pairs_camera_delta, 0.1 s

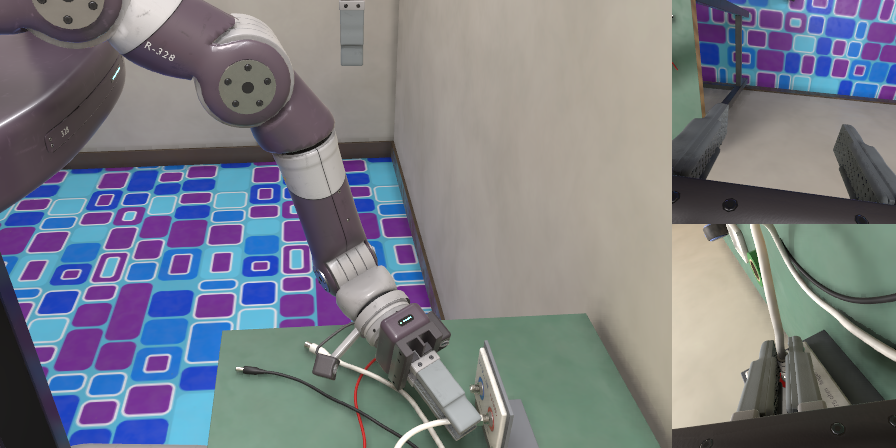R 131 204 685, 54 70 -48, -1 57 82, 11. L 22 -246 897, 1 83 55, 2 -55 83, 94. Base. Camera 1410, -1 -83 -55

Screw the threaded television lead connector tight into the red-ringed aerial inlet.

R: position x=+1 y=+0 z=+0 rotation rx=+3.7 ry=-0.5 rz=-0.2 grip=-3 | L: position x=+0 y=+0 z=+0 | base forward=+0 left=+0 turn_left=+0.0
